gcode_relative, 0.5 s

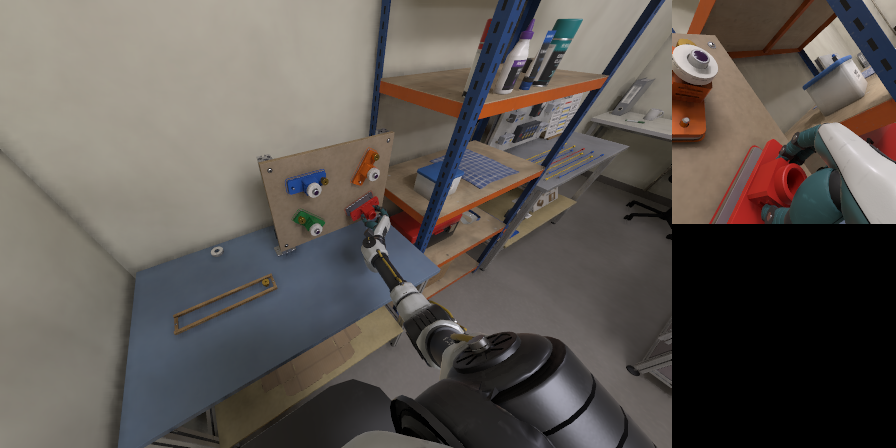R 609 -515 966, 99 -8 -11, -4 -94 33, 40, tips 16 19 124, 24 74 125, 6 74 125, -10 43 56, -22 42 51. Base. Head -30 42. Camera 65 -47 1544, 64 -37 -67, -50 -87 0

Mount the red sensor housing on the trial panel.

G91 G1 X2.7 Y0.4 Z0.4 A-1.3 B-0.3 C1.0 S25.0
